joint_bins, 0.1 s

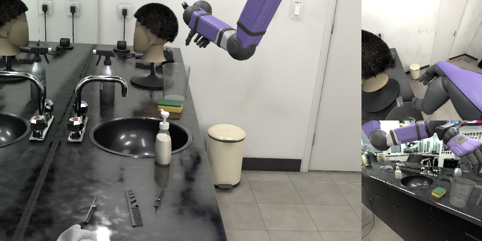R joints -39 16 96 67 -53 22, 539 212 249, 41 40 -82, 70 -71 0, 42, tips 15 19 122, 21 76 123, 4 76 123, -12 77 120, -28 79 107. Torso joints 562. Camera -1613 425 730, 93 -8 -36, -6 -100 6

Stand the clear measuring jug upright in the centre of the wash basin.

128 127 127 126 129 131 116 128 128 128 128 128 128 128 128 128 128 128 128 128 128 128 128
